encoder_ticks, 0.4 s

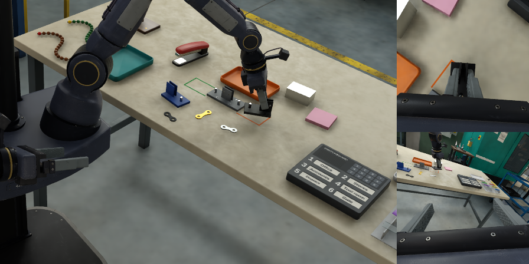R joints 6 15 -5 114 67 72 25, 425 -81 236, 17 97 -18, 90 -7 44, 110. L joints 45 15 -15 96 -2 31 -16, 329 631 66, 27 26 -93, 69 -73 -1, 14. Torso joints 423. Camera 1338 -636 1111, -57 57 -59, 64 76 12
2112,2223,1994,3342,2813,2863,2328,110,2554,2214,1882,3139,2029,2405,1867,14,423

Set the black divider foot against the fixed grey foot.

2112,2223,1995,3343,2813,2863,2328,110,2691,2224,1982,3104,2153,2465,1529,0,423
